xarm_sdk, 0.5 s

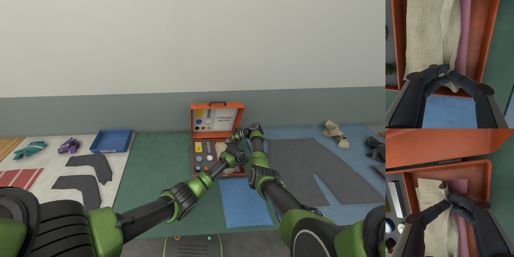R 679 -248 47, 14 25 -96, 10 -97 -24, 0, tips 0 -6 142, 12 5 144, -12 6 144. L 515 -260 48, 17 5 -98, 9 -100 -4, 0, tips 0 7 142, 12 -9 145, -12 -6 144. Base. Camera 114 0 852, 67 3 -75, 4 -100 0
right.set_servo_cartesian([678.8, -247.6, 46.7, -166.2, -9.5, 3.7])
right.set_gripper_position(0)
right.move_thumb(0.0, -6.4, 141.7)
right.move_index(11.5, 4.8, 144.2)
right.move_middle(-11.5, 5.5, 144.3)
left.set_servo_cartesian([514.7, -260.2, 48.0, -178.0, -9.8, 4.6])
left.set_gripper_position(0)
left.move_thumb(0.0, 6.9, 142.0)
left.move_index(11.5, -9.0, 145.1)
left.move_middle(-11.5, -5.5, 143.8)
base.move(0.0, 0.0, 0.0)

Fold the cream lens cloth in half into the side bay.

right.set_servo_cartesian([679.1, -253.1, 41.0, -165.8, -9.9, 3.7])
right.move_thumb(0.0, 7.6, 134.4)
right.move_index(11.5, -7.1, 138.2)
right.move_middle(-11.5, -5.7, 139.1)
left.set_servo_cartesian([515.3, -265.8, 42.4, -177.4, -10.3, 4.5])
left.move_thumb(0.0, -7.6, 134.0)
left.move_index(11.5, 5.5, 138.3)
left.move_middle(-11.5, 4.7, 139.4)
